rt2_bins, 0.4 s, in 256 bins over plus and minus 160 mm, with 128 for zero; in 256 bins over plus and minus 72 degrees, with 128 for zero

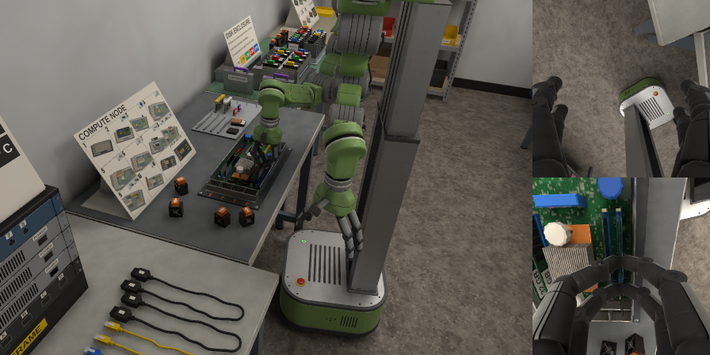R 319 170 77, 4 -1 -100, -98 21 -4, 0, tips 19 -8 146, 18 7 146, -18 7 146, -18 -8 146. L 114 608 179, 0 0 -100, 81 -58 0, 126, tips 18 74 147, 18 -74 147, -18 -74 147, -18 74 147. Base. Camera 197 1362 863, 8 -81 -58, -99 -13 4

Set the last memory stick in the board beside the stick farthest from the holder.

0 128 128 120 127 128 128 255 128 128 128 128 128 128 128 128 128 128 128 128 128 128 128 128 128 128 0 128 128 128 128 128 128 128 128 128 128 128 128 128 128 128
